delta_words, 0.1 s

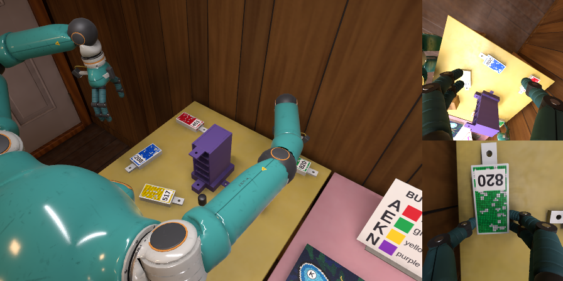R 274 811 694, 15 98 -10, -54 0 -84, 51, tips 0 -35 145, 12 33 146, -12 33 146. L -308 574 710, 9 100 -2, 19 0 98, 102, tips 0 60 146, 12 -59 147, -12 -59 147. Base. Camera 832, 0 72 69, 100 0 0

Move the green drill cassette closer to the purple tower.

R right 0 close 16t500529490i500478494m500478494 L right 0 open 1t500500500i500500500m500500500 B500500500
